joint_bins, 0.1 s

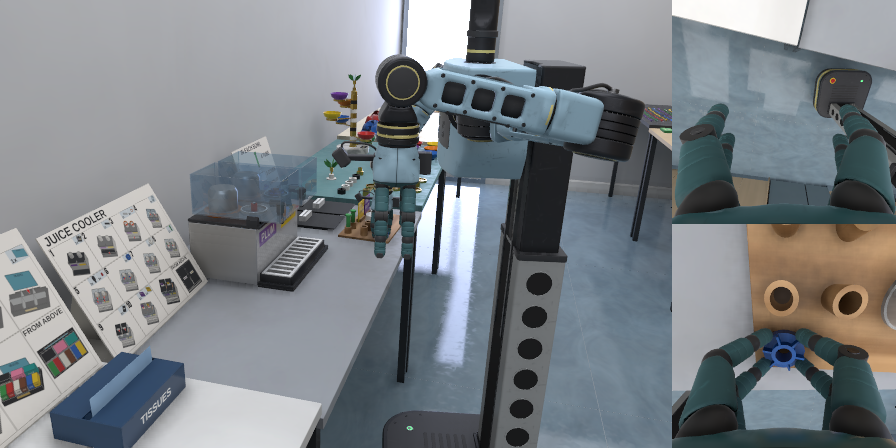R joints 49 91 -107 107 -113 36 -51, 244 -453 23, 0 0 -100, -20 -98 0, 23, tips 19 -19 130, 19 20 130, -19 20 130, -19 -22 131. L joints 86 124 -73 119 -81 101 -94, 235 527 378, 0 0 -100, 0 -100 0, 112, tips 19 66 131, 19 -66 131, -19 -66 131, -19 66 131. Torso joints 749. Base. Camera 259 1354 677, 7 -94 -33, -100 -8 2

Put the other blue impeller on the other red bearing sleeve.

128 129 128 129 128 129 128 17 128 128 128 128 127 127 128 128 128 128 129 128 128 128 128 128 128 128 128 255 128 128 128 128 128 128 128 128 128 128 128 128 128 128 128 128
